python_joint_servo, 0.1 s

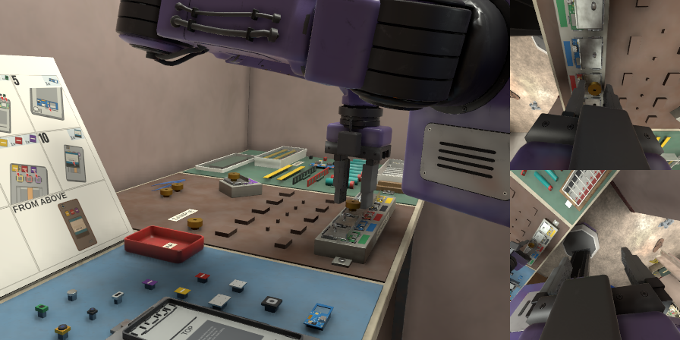R joints 151 68 69 122 1 -139 109, 338 -257 308, 0 0 -100, 0 -100 0, 94. L joints 100 37 77 134 -60 -95 -121, 309 67 51, 0 0 -100, 91 41 0, 36. Torso joints 687. Base. Camera -241 587 252, 84 -50 -21, -50 -86 3
right.servo_j([2.631, 1.181, 1.206, 2.126, 0.025, -2.426, 1.911])
right.gripper.move(0.094)
left.servo_j([1.753, 0.646, 1.352, 2.346, -1.040, -1.666, -2.109])
left.gripper.move(0.036)
torso.move(0.687)
base.move(0.000, 0.000, 0.000)

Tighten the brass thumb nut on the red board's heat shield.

left.gripper.move(0.042)
